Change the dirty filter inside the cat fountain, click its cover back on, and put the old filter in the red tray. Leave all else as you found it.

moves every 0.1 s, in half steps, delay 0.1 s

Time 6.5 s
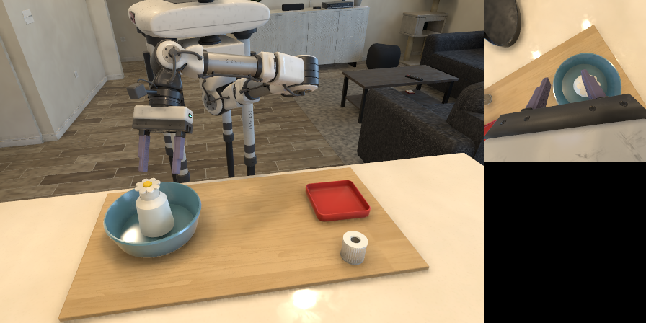C532 R453590379489581443402500519060e536565455

R483516534500504500540
R476522546500506500540
R472526554500508500530
R471526552500508500500
R478520540500506500500
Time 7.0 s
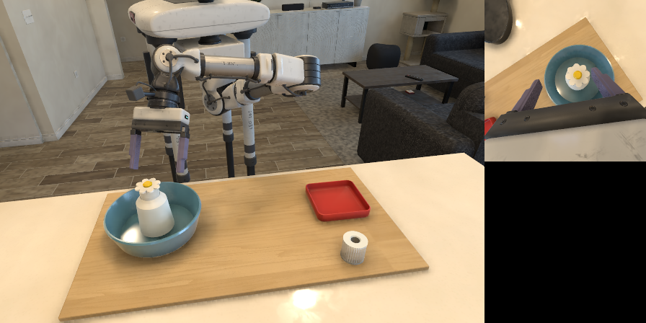C532 R448594388487581443403500523100e538565456

R486512525
R493506512
hold
hold
R500500500500502500500
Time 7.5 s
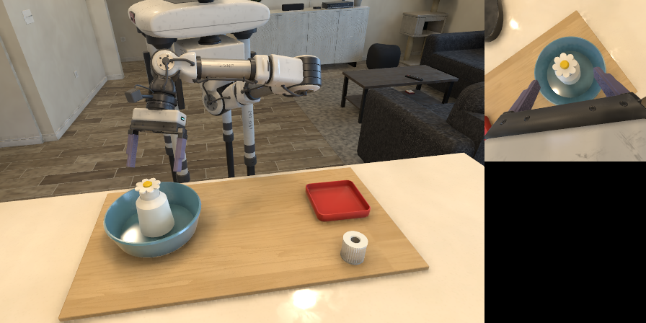C532 R445597395485581443403500526104e538566456

hold
hold
R499510496500500500494
R498522492
R496544485
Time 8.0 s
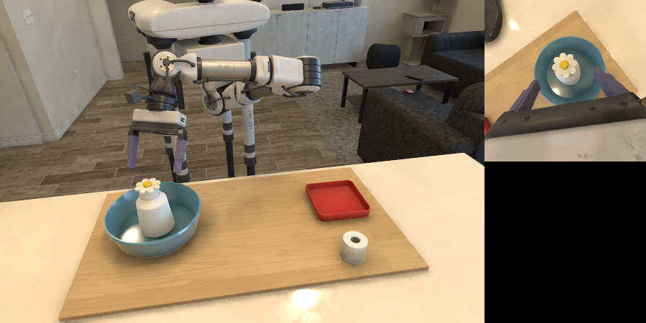C532 R444598394485581443404500526104e538566456

R494560479
R493562475502500501500
R495554474
R495546476
R494542479
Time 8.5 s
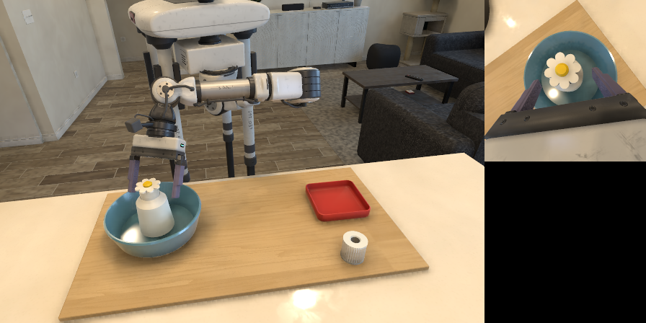C532 R443612388484582444404500526098e537572452

R494534481
R496524485
R498512492
R499504498
hold
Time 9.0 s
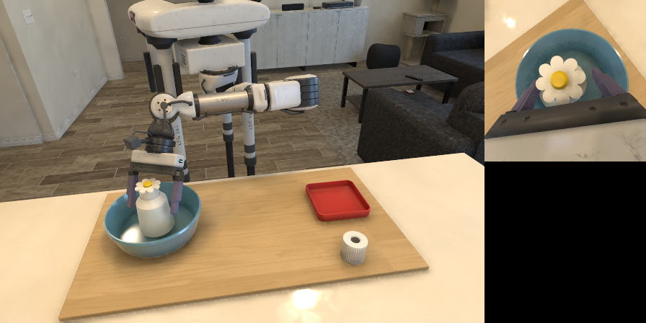C532 R442619385484582444404500526098e536575450

R500500500500500500462
hold
hold
hold
hold
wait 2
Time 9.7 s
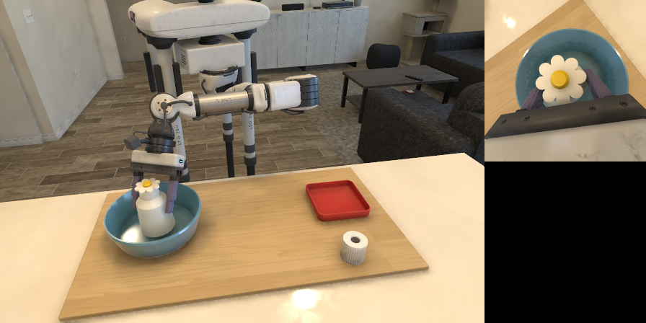C532 R442619385484582444404500526073e536575450

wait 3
R500486500
R500472500
R500456500
R500446500
R500426500
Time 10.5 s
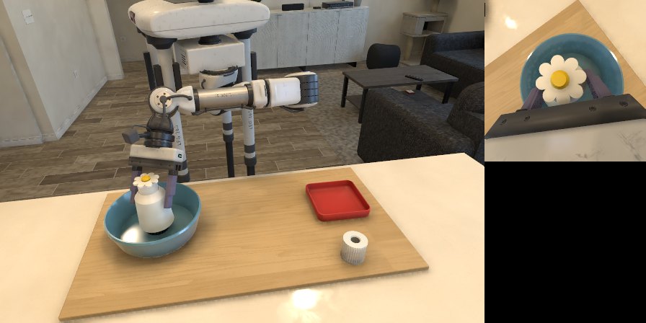C532 R442614385484582444404499526072e536573450

R502412499
R513400494500498500500
R529404485500496500500e497490503
R562442470500488500500e513522501
R589490454500480500500e527532509
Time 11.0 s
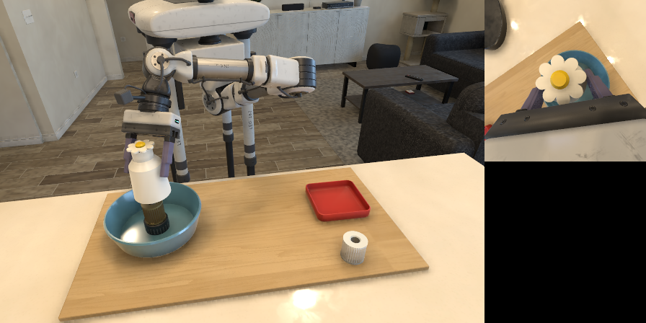C532 R445592383485582444403500525072e534566452

R605524447499476498500e535528521
R606536449499476498500
R604538449498476501500
R602540450498478501500
R595550454500480500500
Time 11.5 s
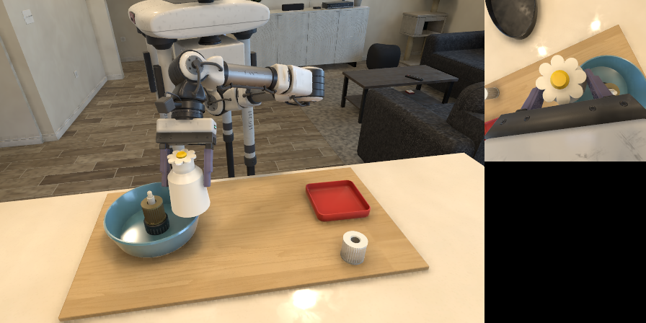C532 R469595371496582442400500506072e542573456

R580566460500482500500
R551584475499488498500
R524592489
R504576499
R500554500
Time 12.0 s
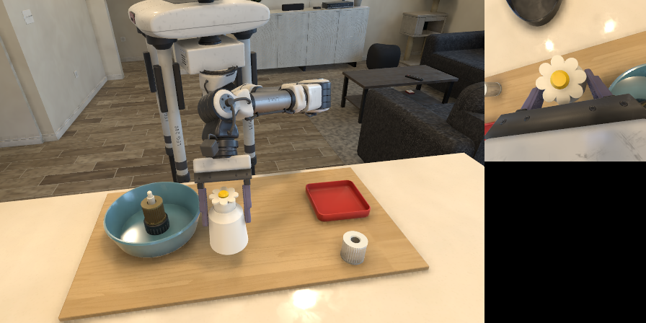C532 R486613362504581442400500494072e547583460

R498536501
R500524500500500500518
R501512502
R501506502
hold
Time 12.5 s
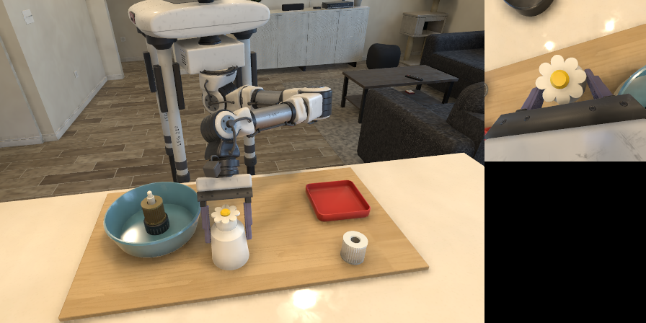C532 R486622362503581442400500494072e548587460

hold
hold
R500498500
hold
hold
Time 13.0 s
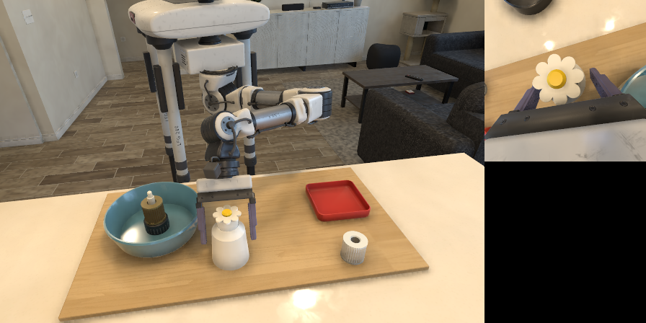C532 R486623363504581442400500494090e548587460

hold
R499490504500500500505
R498476509
R499452517
R497432526
R490416536
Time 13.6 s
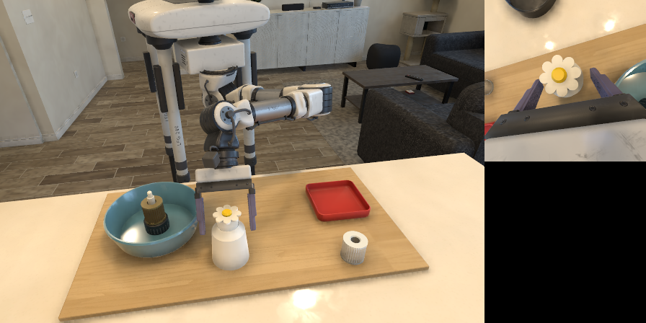C532 R486616365504581442400500494095e549585461

R479416542500502500483
R451436547500510500500
R426464553502518499500
R409490553502522499500
R404502551502522501500
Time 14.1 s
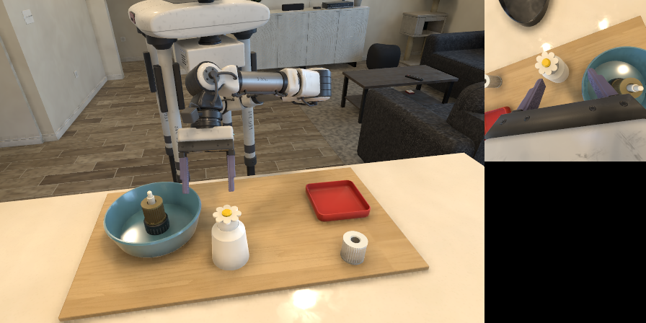C532 R474600377499582442400501502078e547575463

R402508549502522501500e477500469
R401508547501522502500e474502466
R409508545500520500500e472500467
R422508539500518500500e473498470
R444506529502514499500e479496479
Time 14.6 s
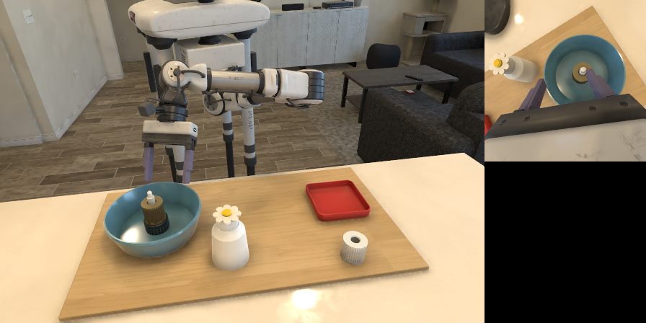C532 R450602389488582444402500521078e541574455

R466504518
R484502509500504500500
hold
hold
hold
R499508498501500502490
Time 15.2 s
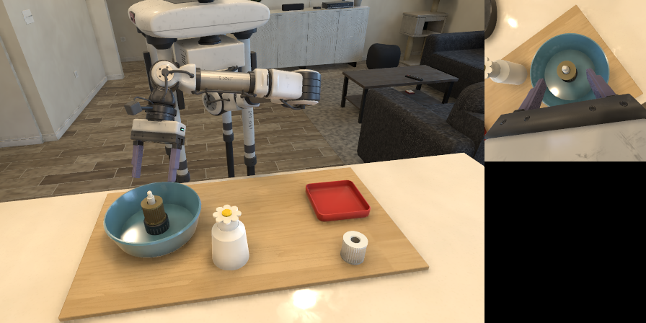C532 R444603393485582445403500526078e538573452

R498520494
R498540486
R496554480
R494556481
R494550481
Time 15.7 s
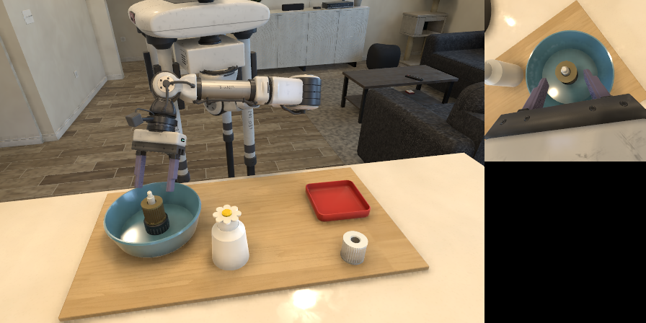C532 R443610390485582445403499526068e538577451

R494544481
R494540479
R495532483
R496522487
R498512492
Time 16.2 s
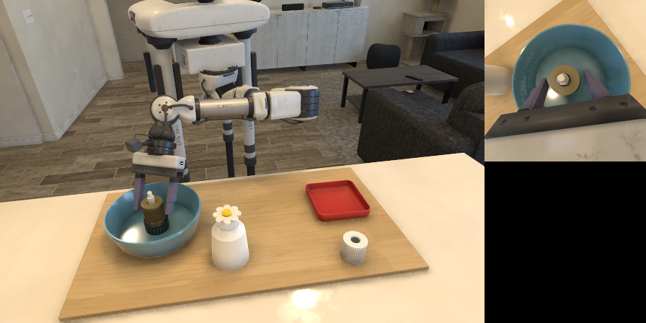C532 R442622385485582445403499526068e536583447

hold
hold
R500498500500500500474
hold
hold
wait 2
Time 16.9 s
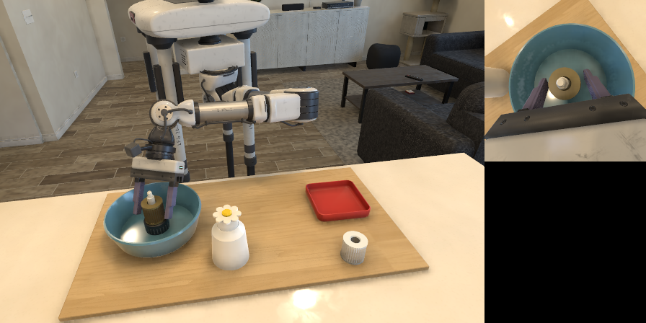C532 R442623384485582445403499526060e536583447

hold
R500500500500500500493
hold
hold
R500500500500500500504
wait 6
R500488500
R500470500
R500440500
